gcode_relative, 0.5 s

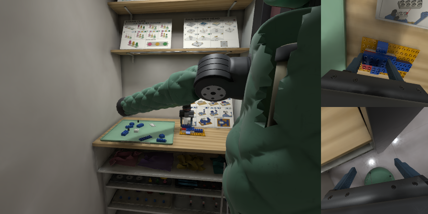R 423 -61 25, 34 0 -94, 0 -100 0, 110. L 695 435 50, 0 0 -100, 16 -99 0, 64. Base. Camera -505 241 472, 92 31 -22, 32 -95 0

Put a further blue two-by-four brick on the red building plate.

T2 G91 G1 X-0.4 Y2.9 Z18.5 A0.0 B0.0 C0.0 S80.4
